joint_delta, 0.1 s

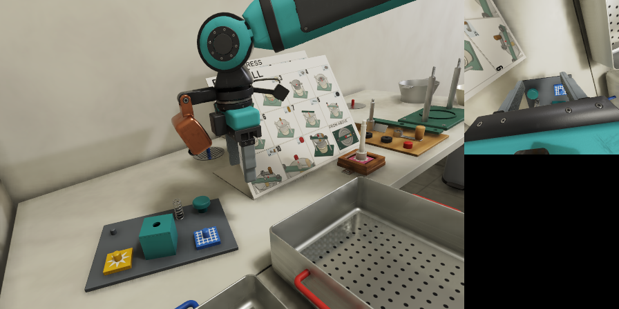R joints 10 5 99 0 76 -27, 695 -115 114, -1 0 -100, -29 96 0, 72. Camera 712 349 343, 0 -92 -40, -99 5 -11

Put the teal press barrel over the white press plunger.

R470550447502499584500
